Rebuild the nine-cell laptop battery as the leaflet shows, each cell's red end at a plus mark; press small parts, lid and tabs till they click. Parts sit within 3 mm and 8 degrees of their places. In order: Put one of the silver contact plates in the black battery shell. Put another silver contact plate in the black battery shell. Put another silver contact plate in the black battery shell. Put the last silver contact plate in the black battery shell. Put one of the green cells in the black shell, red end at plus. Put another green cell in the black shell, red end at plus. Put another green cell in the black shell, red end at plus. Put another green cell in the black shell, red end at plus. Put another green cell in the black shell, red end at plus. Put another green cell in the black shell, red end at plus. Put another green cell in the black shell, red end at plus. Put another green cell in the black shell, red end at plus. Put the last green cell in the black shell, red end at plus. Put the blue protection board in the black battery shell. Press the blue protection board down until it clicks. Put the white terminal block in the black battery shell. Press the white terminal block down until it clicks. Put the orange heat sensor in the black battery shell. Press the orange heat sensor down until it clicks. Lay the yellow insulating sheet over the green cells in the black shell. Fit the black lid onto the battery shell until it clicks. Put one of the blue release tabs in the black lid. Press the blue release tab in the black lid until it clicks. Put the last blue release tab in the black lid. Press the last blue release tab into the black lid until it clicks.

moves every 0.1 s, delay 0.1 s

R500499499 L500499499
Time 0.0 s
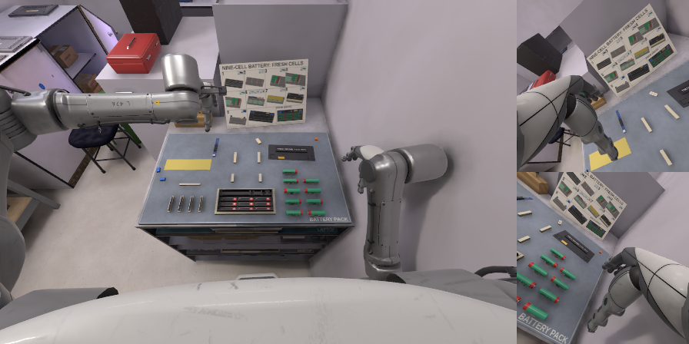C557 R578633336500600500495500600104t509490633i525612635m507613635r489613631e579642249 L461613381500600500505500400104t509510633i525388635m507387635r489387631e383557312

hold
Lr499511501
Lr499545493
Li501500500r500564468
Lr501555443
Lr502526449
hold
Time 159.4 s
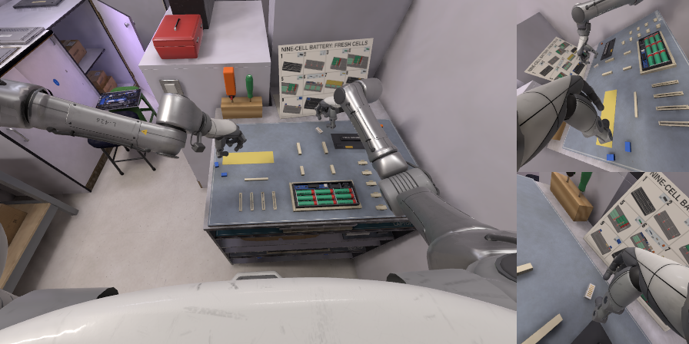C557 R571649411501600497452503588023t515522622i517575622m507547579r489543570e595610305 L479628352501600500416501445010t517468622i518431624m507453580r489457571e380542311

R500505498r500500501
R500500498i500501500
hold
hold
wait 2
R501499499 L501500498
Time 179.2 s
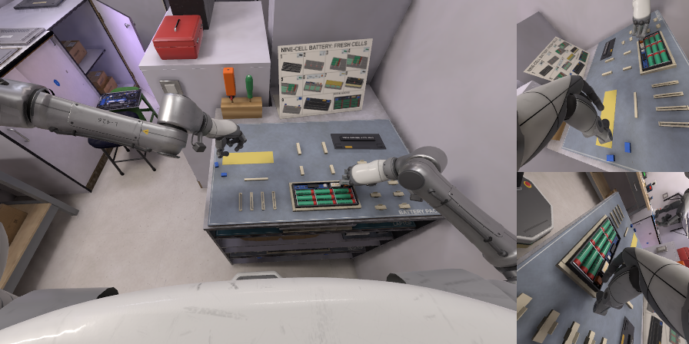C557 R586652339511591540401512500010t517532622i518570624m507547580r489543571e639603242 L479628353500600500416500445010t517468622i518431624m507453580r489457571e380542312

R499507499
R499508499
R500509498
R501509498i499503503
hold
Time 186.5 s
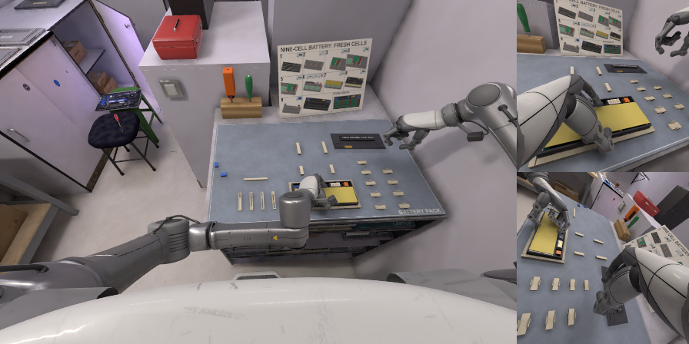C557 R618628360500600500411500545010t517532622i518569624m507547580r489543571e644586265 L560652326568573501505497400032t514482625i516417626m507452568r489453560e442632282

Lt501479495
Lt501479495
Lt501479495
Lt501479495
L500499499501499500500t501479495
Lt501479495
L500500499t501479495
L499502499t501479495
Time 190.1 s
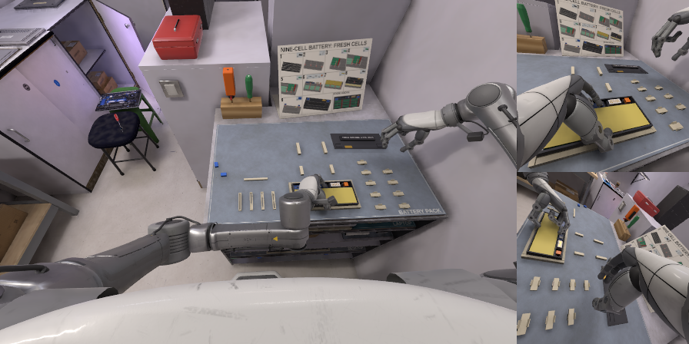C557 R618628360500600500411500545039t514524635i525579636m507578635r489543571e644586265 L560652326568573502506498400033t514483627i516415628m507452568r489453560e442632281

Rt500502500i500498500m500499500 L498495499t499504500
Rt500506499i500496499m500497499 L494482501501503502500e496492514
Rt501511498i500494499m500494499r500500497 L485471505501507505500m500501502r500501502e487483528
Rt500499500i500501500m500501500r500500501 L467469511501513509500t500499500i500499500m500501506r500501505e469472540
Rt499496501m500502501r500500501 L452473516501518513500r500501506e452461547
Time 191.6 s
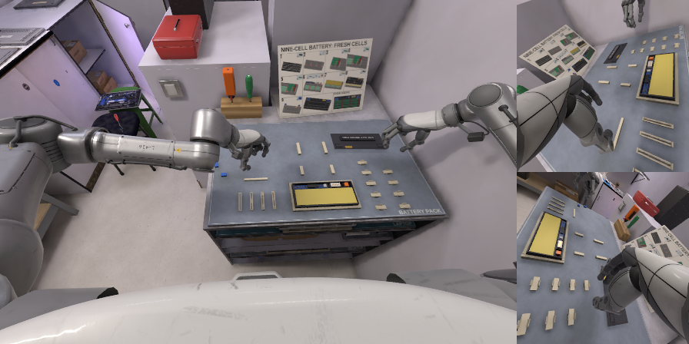C557 R618628360500600500411500545035t514525634i525576635m507576635r489543571e645586264 L496630346510599491429501430036t513485627i516413628m507453580r489456571e387571312

L461493511506512505500
L472495507504508504500
L486497503502504502500
L495499500
hold
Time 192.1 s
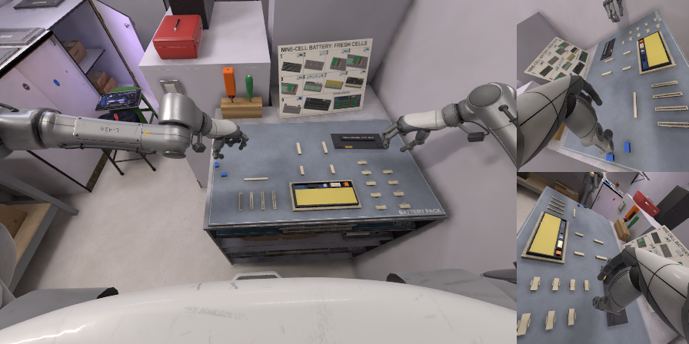C557 R618628360500600500411500545035t514525634i525576635m507576635r489543571e645586264 L479627352500600500416500445036t513485627i516413628m507453580r489456571e377557307

hold
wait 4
L500500499
hold
hold
hold
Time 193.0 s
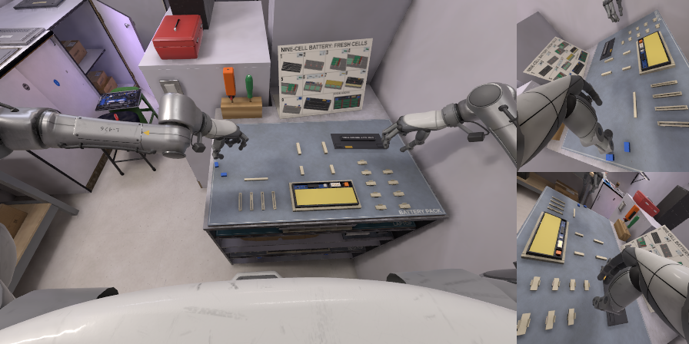C557 R618628360500600500411500545035t514525634i525576635m507576635r489543571e645586264 L479628352500600500416500445036t513485627i516413628m507453580r489456571e376557307

R499499500500501500500
R497501503498504499500
R495504508496508498500
R493508514495513497500e497496515
R492511520494518496500e498490519
R492512524494522495500e497488522
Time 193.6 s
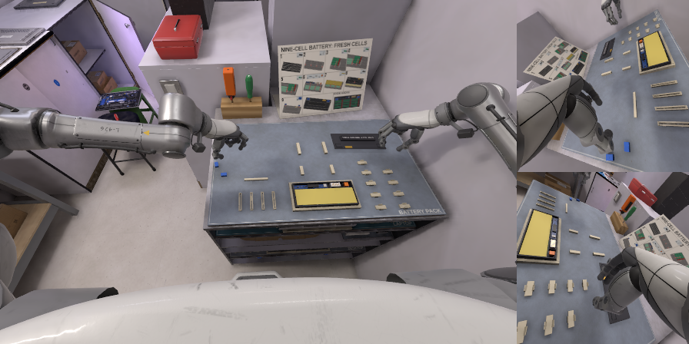C557 R617630363502600495417505555035t514525634i525576635m507576635r489543571e644586268 L478628352500600500416500445036t513485627i516413628m507453580r489456571e376557307

R491512528495526494500e496487524
R491511530498528494500e496486524
R493510531501528495500e497482523
R495507531503527496500e496482522
R496504529506526497500e496482521
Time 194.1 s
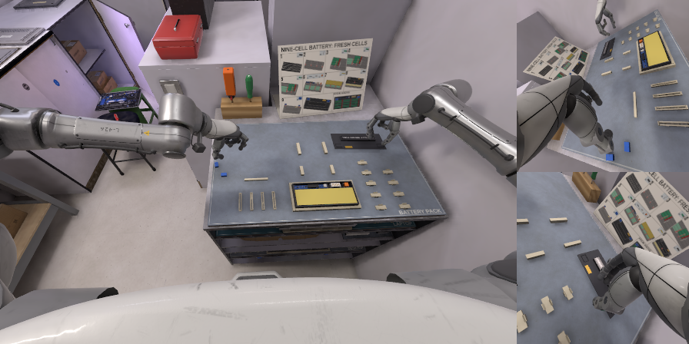C557 R613637378506599484452517586035t514525634i525576635m507576635r489543571e642578280 L479628352500600500416500445036t513485627i516413628m507453580r489456571e377557307

R496503527508524498500e496482519
R498501524508520499500e496483516
R499499520508516501500e496486514
R499498515508512502500e497488511
R499498510507509502500e498489508
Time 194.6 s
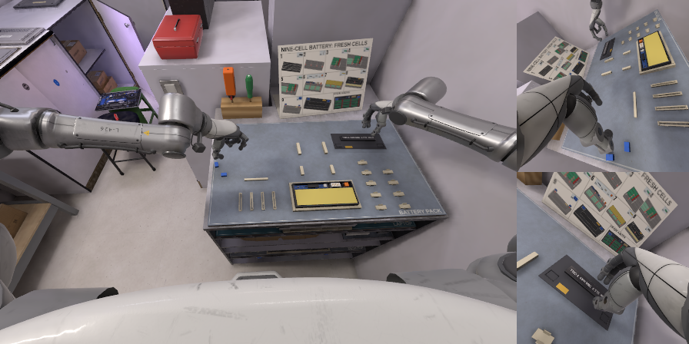C557 R612639393503600492490508599035t514525634i525576635m507576635r489543571e641568289 L479628352500600500416500445036t513485627i516413628m507453580r489456571e377557307

R500498506505506501500e498493506 L499499498
R500498503503503501500e498497505
R499498500501501500500
hold
hold
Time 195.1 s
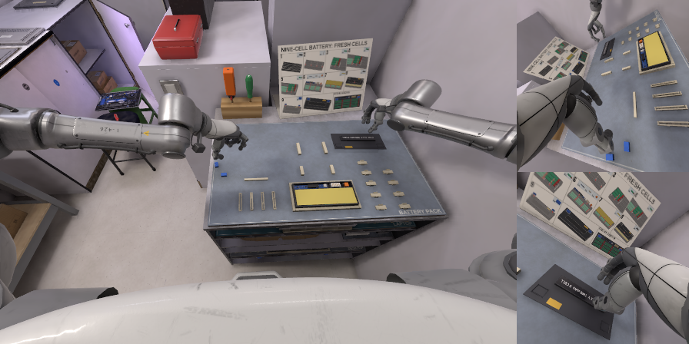C557 R612639397500600499500501600035t514525634i525576635m507576635r489543571e640564291 L478628352500600500416500445036t513485627i516413628m507453580r489456571e376557307

R497511499
R494524499
R493530499500501500500
R494530499
R495523499
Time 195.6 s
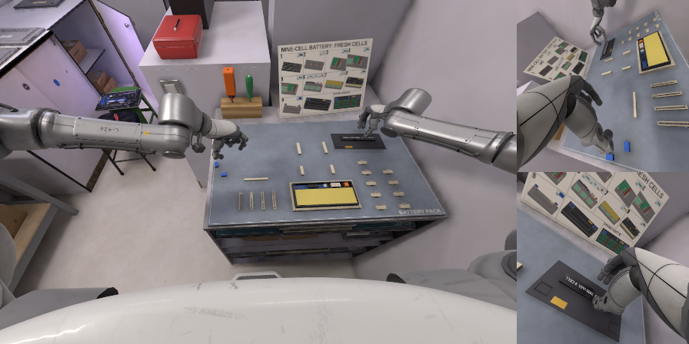C557 R610647397500600498500502600035t514525634i525576635m507576635r489543571e638570292 L478628352500600500416500445036t513485627i516413628m507453580r489456571e376557307

R498515499
R499508498
R499505498
hold
R499501499
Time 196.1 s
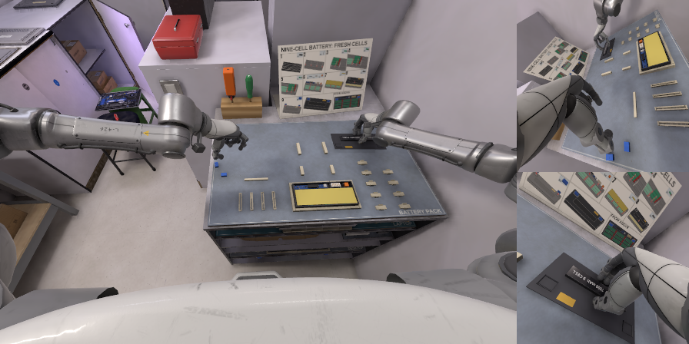C557 R609656397500600499501501600035t514525634i525576635m507576635r489543571e636576292 L479628352500600500416500445036t513485627i516413628m507453580r489456571e376557307

hold
hold
Rt500502500i500499500m500498500
Rt501505500i500495500m500495500
Rm500495500
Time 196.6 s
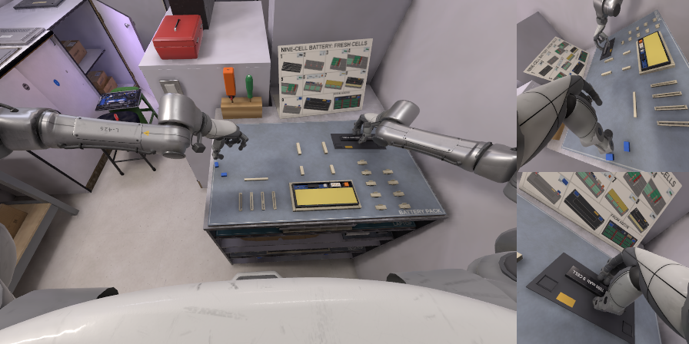C557 R609656397500600499501501600035t514525634i525576635m507575635r489543571e636576293 L479628352500600500416500445036t513485627i516413628m507453580r489456571e377557307

Rt501505500i500495500m500495500
Rt501506500i500495500m500495500
Ri501500500m500499500
Rt501507500i500501500
Rt501508499m500501499
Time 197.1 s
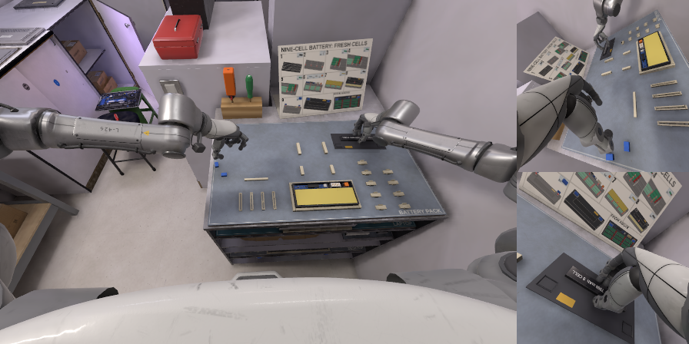C557 R609656398500600498501502600028t515527635i526571636m507571636r489543571e636576293 L479628352500600500416500445036t513485627i516413628m507453580r489456571e377557307

hold
Rt501509499
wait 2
Rt501507500
Rt501505499i500498500m500498500
Rt501510497i500495499m500496499r500500498
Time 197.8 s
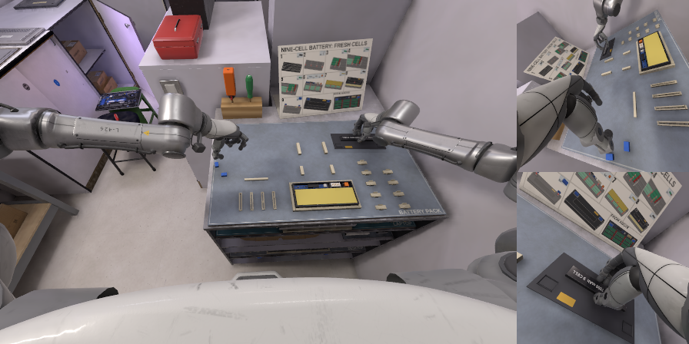C557 R609655398500600498501502600024t515532635i525573636m507573635r489543571e636576293 L479628352500600500416500445036t513485627i516413628m507453580r489456571e377557307

Rt501515495i499492498m499493498r500500497
R499500499t502517495m499493497r500500497
R498488498t502517495i499493498r500500497
R496476495501498500500t501516495r500500497
R490469485501489500500t501515495i499492498m500493498r500500497
R483471474500479500500t501515496r500500497
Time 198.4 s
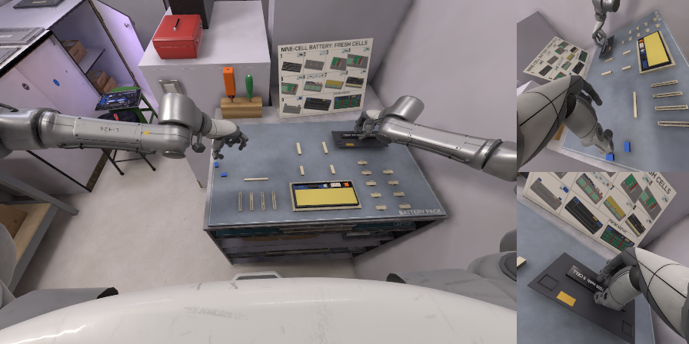C557 R608650396500600499498501600021t516534634i525571636m506571635r489543567e638573291 L478628352500600500416500445036t513485627i516413628m507453580r489456571e376557306

R479479468500470500500t501515496r500501497
R478487468500464501500t501515496r500501497
R479492469500462501500t501515495r500501497
R480494471499463501500t501515495
R480496471499463501500t501515495r500501498
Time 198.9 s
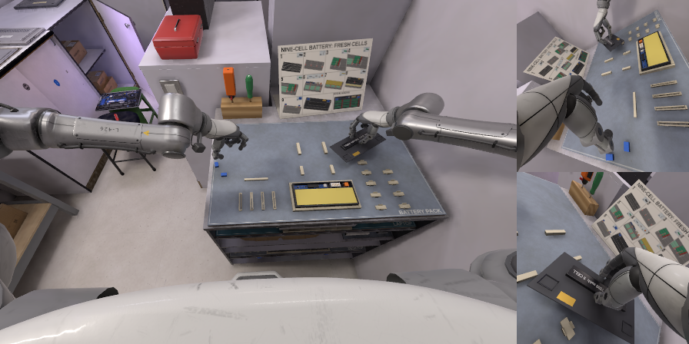C557 R597642380501600501442500581021t516534634i525571635m507571635r489544562e644557286 L478628352500600500416500445036t513485627i516413628m507453580r489456571e376557307

R479496471499462501500t501515495
R479496471499461501500t501515496r500502499
R479497472499461501500t500515496
R479498473499462501500t500515496e492509513
R481499473499462501500t500515495
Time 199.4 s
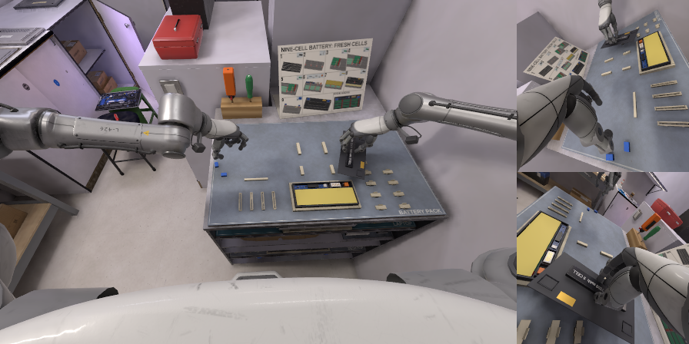C557 R587641366500600501403500524021t516534634i525571635m507571635r489547560e644554288 L478628352500600500416500445036t513485627i516413628m507453580r489456571e376557307

R481499473498462501500t500515495
R480499473498462500500t500515495
R480499474499462500500t500515496
R480500473499462500500t500515496e485509520
R480501472498462500500t500515496e484506521
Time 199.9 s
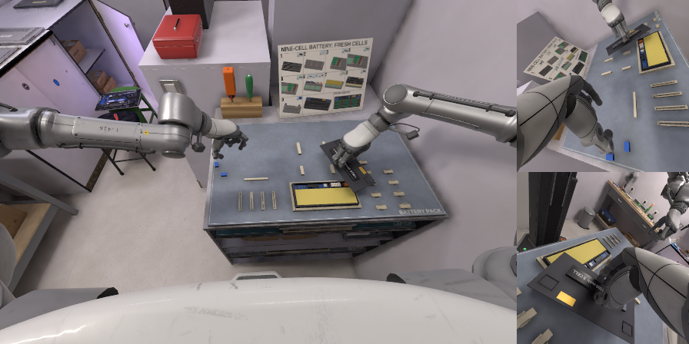C557 R578641352499600501410500456021t516534634i525571635m507571635r489547560e639558294 L479627352500600500416500445036t513485627i516413628m507453580r489456571e376557307

R480501472498462500500t500515495
R479501471499462500500t500515495
R479501470499462500500t500515495
R478502469499462500500t500515496
R478504469499463500500t500515496e479508521
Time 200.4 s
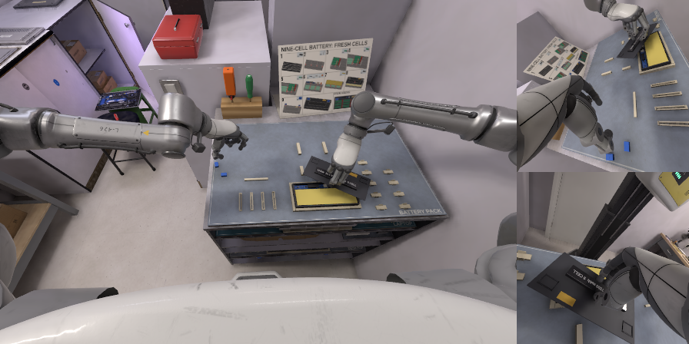C557 R567642337499600499460499408021t516534634i525571635m507571635r489547560e632562303 L479628352500600500416500445036t513485627i516413628m507453580r489456571e377557307

R480506472499467499500t500515496e479510519
R484509477499473499500t500515495e481513515
R490510486499484500500t499515495
R496508494t499515495
R500505498t499515496
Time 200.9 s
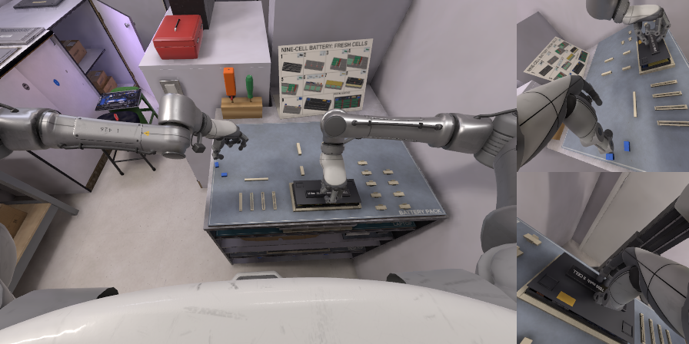C557 R560647326500600498505498400021t516534634i525571635m507571635r489547560e624568310 L479628352500600500416500445036t513485627i516413628m507453580r489456571e377557307

R501503499t499515496
R500501499t499515496
Rt499515496
Rt499515495
Rt499515495m500493497
Rt499515495
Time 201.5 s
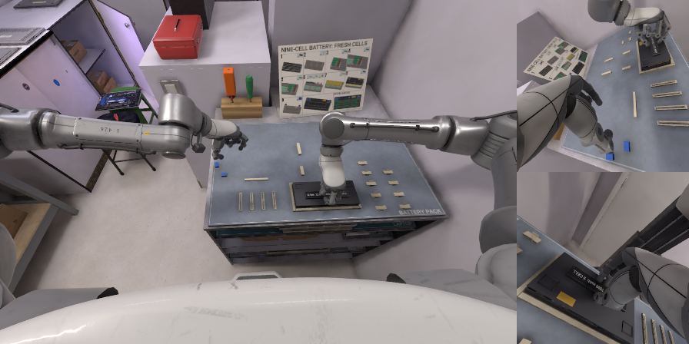C557 R560648326500600498505498400021t516534634i525571635m507571635r489547560e624569310 L479628352500600500416500445036t513485627i516413628m507453580r489456571e377557307

R500500500t499515496
R501501500501499500500t499515496
R500502500t499515496
R500502499t499515496
R500504499t499515496
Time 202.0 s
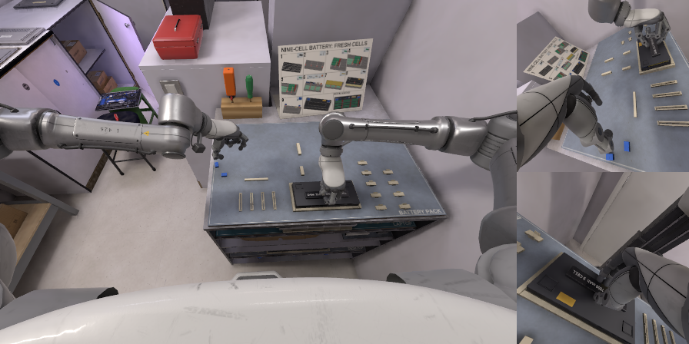C557 R560649326500600498506498400021t516533634i525571635m507571635r489547560e623569310 L479628352500600500416500445036t513485627i516413628m507453580r489456571e377557307

R500506499t499515496
R499506499t499515496
R500508499t499515496
R500508499t498515496
R500508499t501516495m499494498
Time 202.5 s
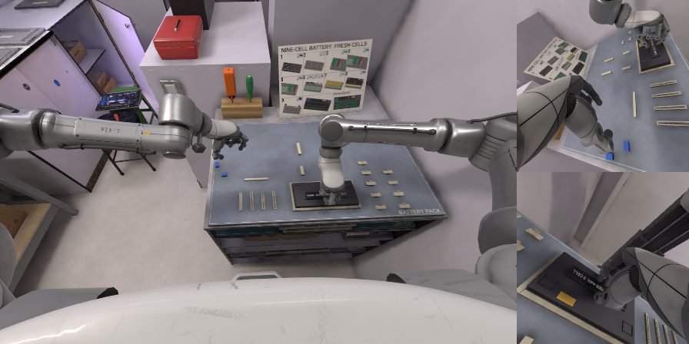C557 R560650327500600499506499400021t516534634i525571635m507571635r489547560e623570311 L479628352500600500416500445036t513485627i516413628m507453580r489456571e377557307

Rt501515495
R500507499499500500500t501515496
R500504498t501515496m500493498
R500501498t501515496
R500500499t501515496
Rt501516495
Rt501515496
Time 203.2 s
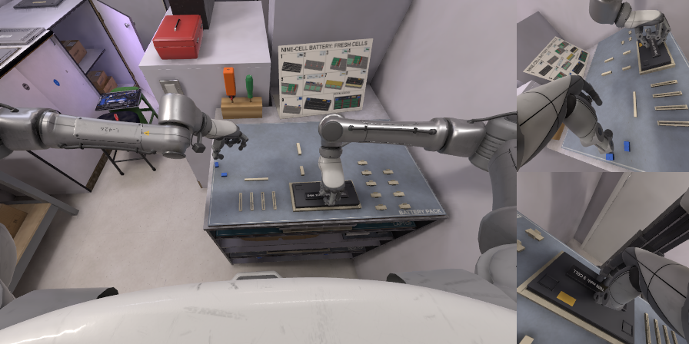C557 R560650326500600499506499400021t516534634i525571636m507572635r489547560e623570310 L479628352500600500416500445036t513485627i516413628m507453580r489456571e377557307

Rt502515496
Rt501512497i500494499m500495499 Lt501499498i500501498
Rt500504499i500498500m500498500 Lt501495496i500505496
Rt500499500i500501500m500501500 Lt502492496i501508496
Lt502490497i501510498
Rt500499500i500501500m500501500 Li501510500
Rt500499500i500501500m500501500 Li500505500
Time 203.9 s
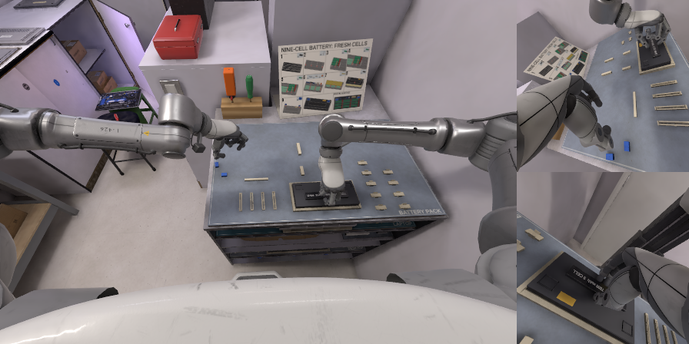C557 R560650326500600499506499400024t516533634i526573636m507573635r489547560e623570310 L479628352500600500416500445024t515478623i517421624m507453580r489456571e377557307

Rt499497500i500503500m500503500 Lt500497500i500505500
Rt499491500i500505500m500506500r500499503 Lt501496500i501504500
Rt498489500m500505500r500499506
Rt498489500i500501500m500502500r500499506 Lt501496500
Rt499491500m500499500r500499506 Li500504499
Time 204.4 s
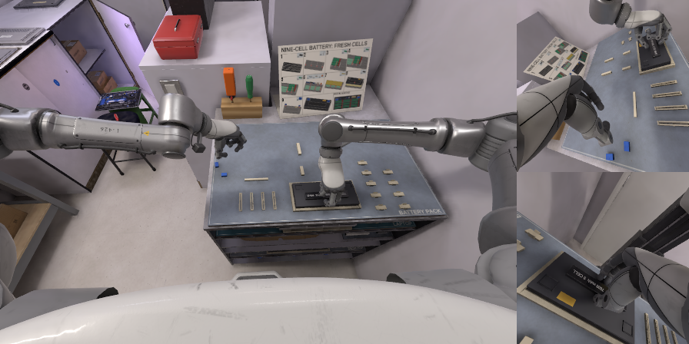C557 R560650326500600499506499400034t515528634i526577636m507578635r489546563e623570310 L479628352500600500416500445013t516471622i518430624m507453580r489456571e377557307

Rm500498500r500498505 Lt501492498i501509496m500500497r500500498
R500498500500501500500r500498504 L498501500t500499500i499500500m500500501r500500501
R504487503500505500500t500499500i500499500r500499503 L490507505500503500500m500500501r500500501
R510476508500512500500t501508499i500496499m500497499r499500500 L479515512500506501500i499495502
R522474519500523500500t501515498i499494498m499495498r500500497 L469523517500510501500
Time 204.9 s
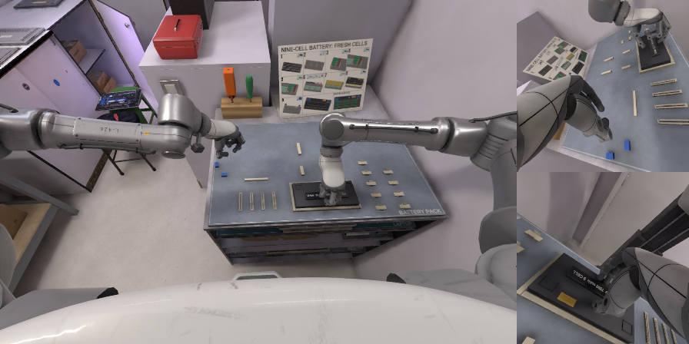C557 R561648327500600499503499400041t514520634i526577636m507577635r489543571e624569310 L477629353500600500415500447007t517467622i518433623m507453580r489456571e376557306

R533478530500534500500t500502501i500501500m499500500r500500501 L464529520500513501500e503480505
R540482536500541500500t500498501m500502501 L467532519500512501500e510482511
R542485537500544500500r500500502 L475531516500510501500e513490513
R542488536501545500500e518486480 L485529509500508501500
R541488536501545500500e515487482 L494523503500506501500
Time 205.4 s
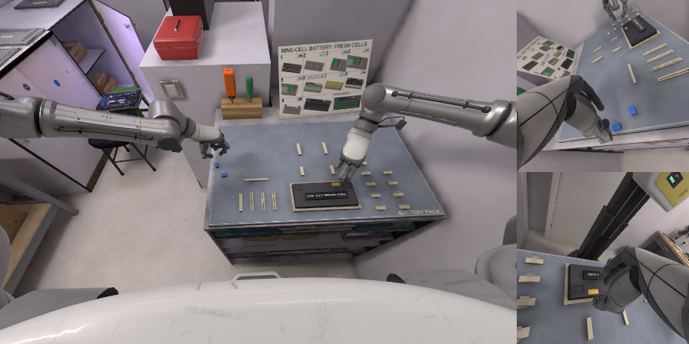C557 R578637343500600499443499418035t514525634i525576636m507576635r489543572e636558300 L461646363499600499406498465010t517468622i518431624m507453580r489456572e378549309

R540488536501545500500e512488484 L498513499
R540489535501545500500
R541489536501545499500
R541490537501545499500
R538491535501540499500
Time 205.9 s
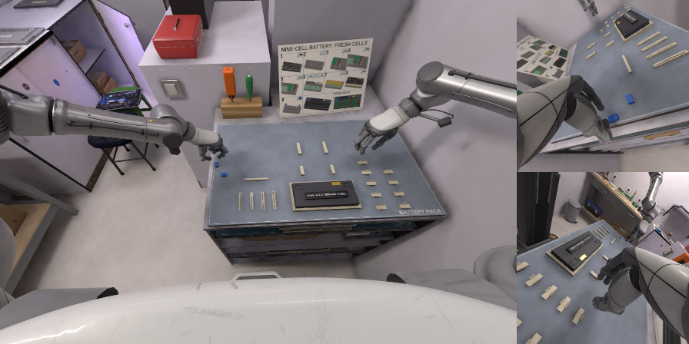C557 R600631363500600499401499488035t514525634i526576636m507576635r489543571e642551290 L459651364498600499405498470010t517468622i518431624m507453580r489456572e380551311

R534492531501533499500e501494498
R526493525502525499500e499494502
R518494518502517499500
R509497508501509499500
R502499502
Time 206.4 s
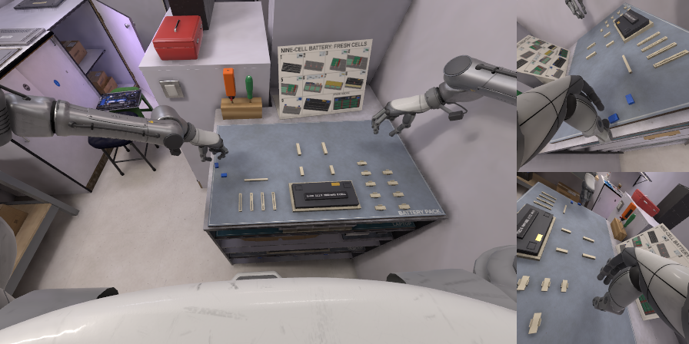C557 R617628379500600500410500543035t514525634i526576636m507576635r489543571e643549289 L459652364498600499405497470010t517468622i518431624m507453580r489456572e380552311

hold
hold
hold
hold
R498499498
hold
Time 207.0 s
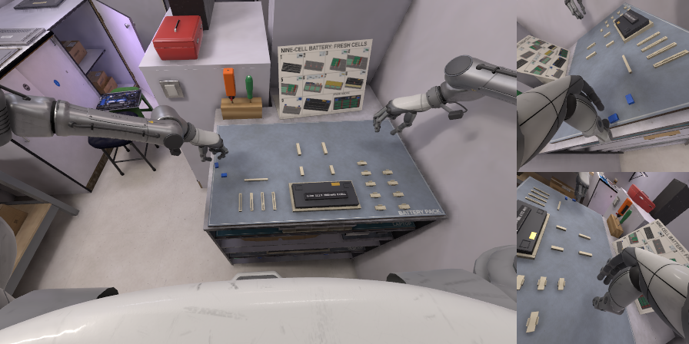C557 R617628380500600500411500545035t514525634i526576636m507576635r489543571e644549289 L459652364498600499405498470010t517468622i518431624m507453580r489456572e380552311

hold
hold
L500507494500507500500
L500513490500513500500
L500514492500509500500
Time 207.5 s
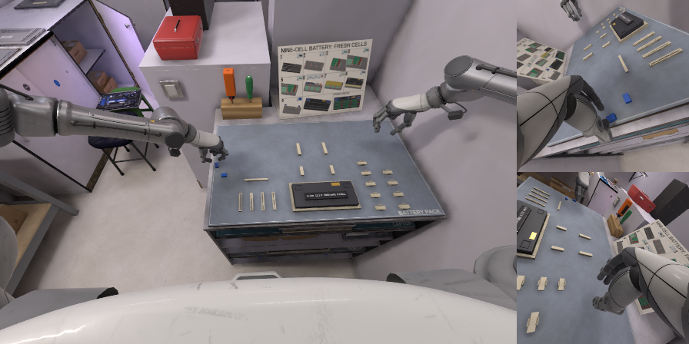C557 R617628380500600500411500545035t514525634i526576636m507576635r489543571e644549289 L459655363498600500403498477010t517468622i518431624m507453580r489456572e381552311

L500512496500503500500
L500509498
L499506499
hold
hold
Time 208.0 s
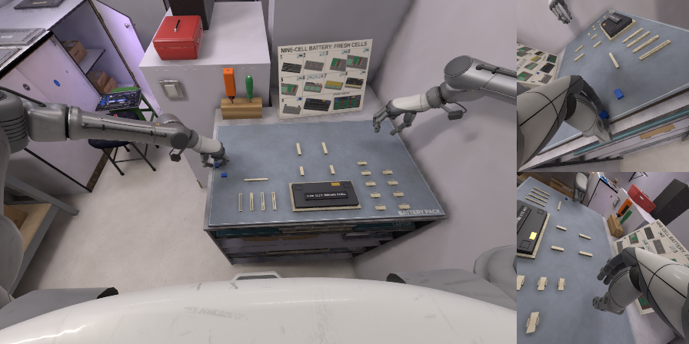C557 R617628380500600500411500545035t514525634i526576636m507576635r489543571e644549288 L459660362498600500402498482010t517468622i518431624m507453580r489456572e382557312

hold
Lt500497500i500504500
Lt501496500i501505500
Lt501495500i501505500
Lt501495500i501505500
Lt501496500i501505500
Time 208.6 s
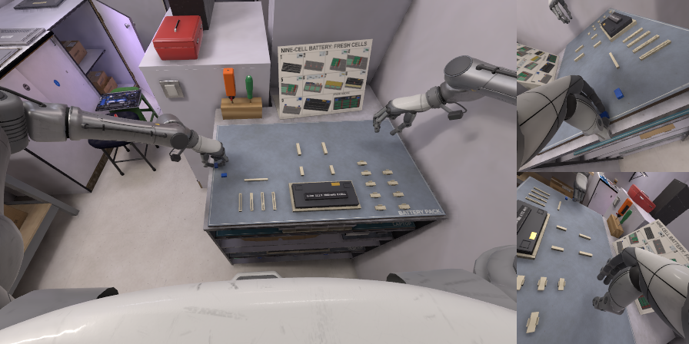C557 R617628380500600500411500545035t514525634i526576636m507576635r489543571e644549288 L459660362498600500402498482003t517464622i519436624m507453580r489456572e382557312

Lt500499500i500502499
Lt501494498i501507496m500500498r500500498
Lt501489495i502511493m500500496r500500497
L503492497500503500500t501486495i502512494r500500497
L509477495500508500500t501486495i502512494m500500497r500500497
L524470490500516501500t501486495m500500497r500500497
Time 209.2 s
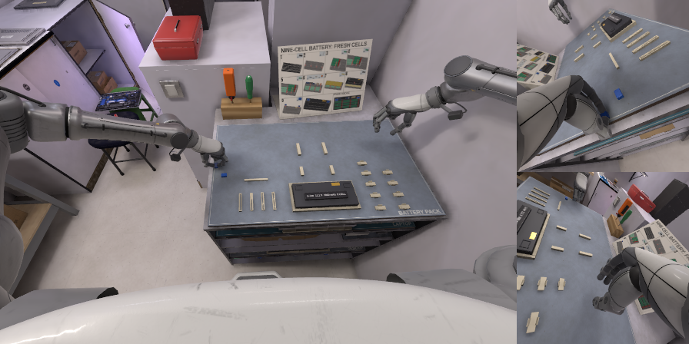C557 R617628380500600500411500545035t514525634i526576636m507576635r489543571e644549288 L460659361498600500401498483001t518462622i520438623m507453577r489456569e382556312

L543475483499526501500t501487495m500500497r500500497e525496519
L557483478499534502500t501487495m500500497r500500497e542504528
L563488477499538502500t501487495m500500497r500499497e554510531
L565491476499540502500t501487495m500500497r500499497e563514530
L564494475499541502500t501487495m500500497r500499497e569516526
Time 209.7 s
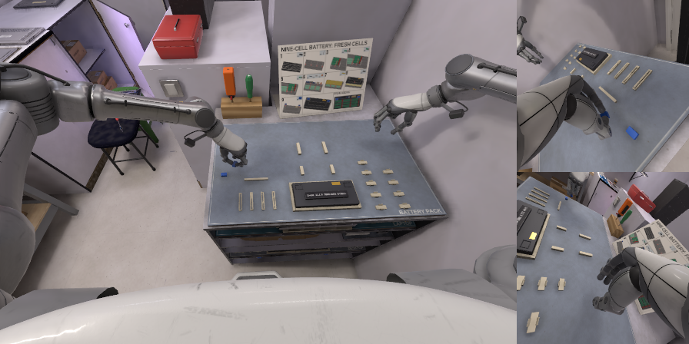C557 R617627380500600500411500545035t514525634i526576636m507576635r489543571e644548288 L482647353495600501405495532001t518462622i519438623m507453573r489456564e397554322

L563495475500541502500t501487495m500500497r500499497e576514522
L563497475500541502500t501487495m500499497e581511516
L563499475501539501500t501487495r500499499e586511510
L562500476501537501500t501487495e585510501
L554502478501532501500t501487495e578510494
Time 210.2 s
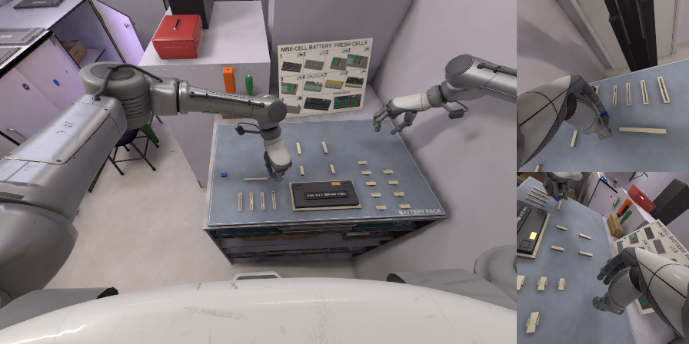C557 R617627380500600500411500545035t514525634i526576636m507576635r489543571e643548288 L517645341495600505454493588001t518462622i519438623m507452568r489454561e436560332

L543507482501524501500t501487494e565511489
L528509488501515501500t501487494
L511508494501507500500t501487494
L501506498t501487495
L498504499t501487495
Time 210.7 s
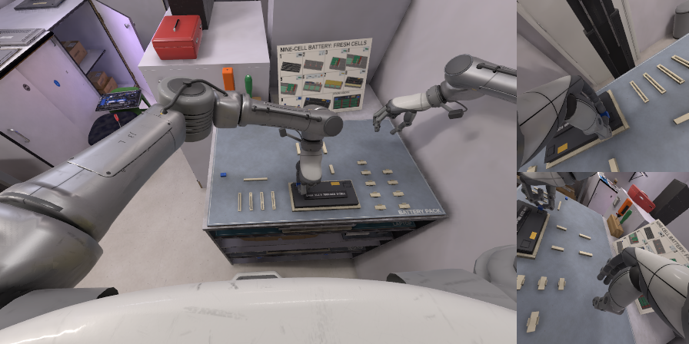C557 R616628380500600500411500545035t514525634i526576636m507576635r489543571e643548288 L536649334495600508492492599001t518462622i519438623m507452568r489454561e464565329

L498502499t501487495
Lt501487495
Lt501487495
Lt501487495
Lt501487495
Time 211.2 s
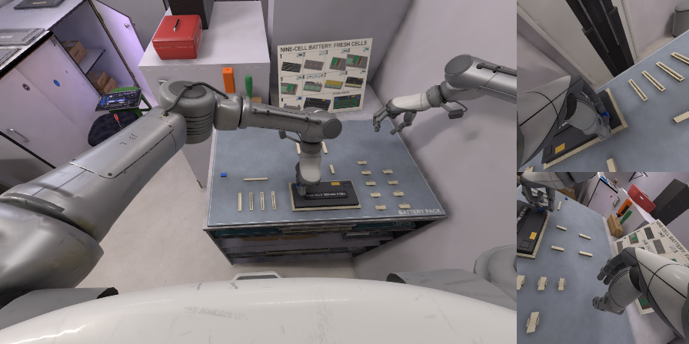C557 R617628380500600500411500545035t514525634i526576636m507576635r489543571e643548288 L536651334496600508492491599001t518462622i519438623m507452568r489454561e464566328

Lt501487494i502512494
Lt501487494
Lt501487495
Lt501487495
Lt501487495
Lt501486495
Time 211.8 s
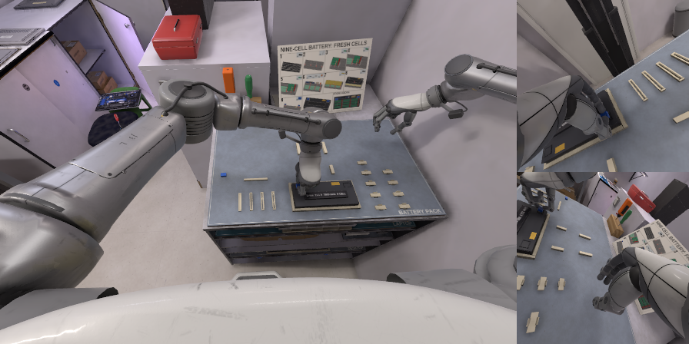C557 R617628380500600500411500545035t514525634i526576636m507576635r489543571e643548288 L536651334496600508491491599001t518462622i519438623m507452568r489454561e464566328

Lt501486495
Lt501486494
L498500499t501487494
Lt501487494
L498501499t501487494
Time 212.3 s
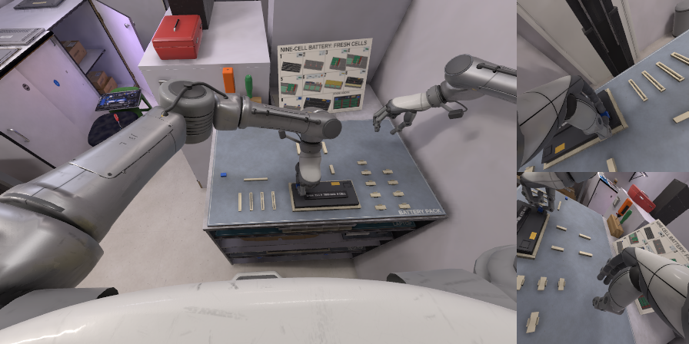C557 R617628380500600500411500545035t514525634i526576636m507576635r489543571e643548288 L536651334496600508491491599001t518462622i519438623m507452568r489454561e464566328

L499501499t501487494
Lt501487494
Lt501487494
Lt501487494
Lt501487495
Lt501490496i502509496
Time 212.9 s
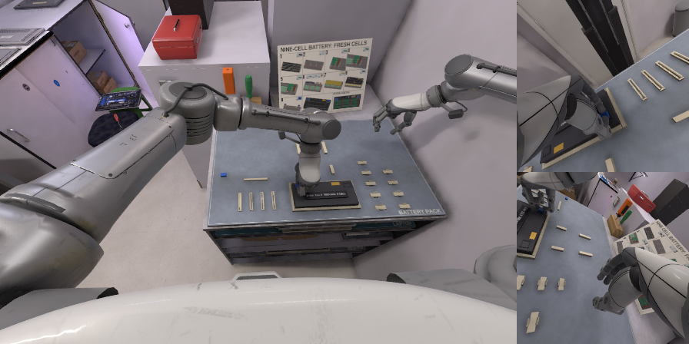C557 R617628380500600500411500545035t514525634i526576636m507576635r489543571e643548288 L536652334496600508491491599001t518462622i519438623m507452568r489454561e464566328

Lt500496499i500503499
Lt500501500i500499500
hold
Lt500501500i500499500
Lt500502500i500498500
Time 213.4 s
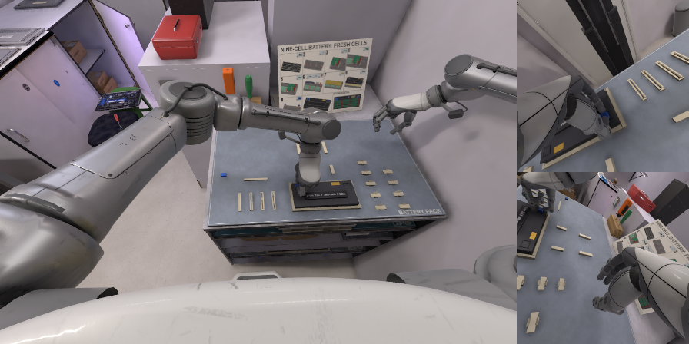C557 R617628380500600500411500545035t514525634i526576636m507576635r489543571e643548288 L536652334496600508491491599002t517463622i519437623m507452568r489454561e464566328

Lt499504500i499497500
Li499496500
Li499496500m500501505r500501504
Lt500502500m500501506r500501506
Lm500500507r500501506
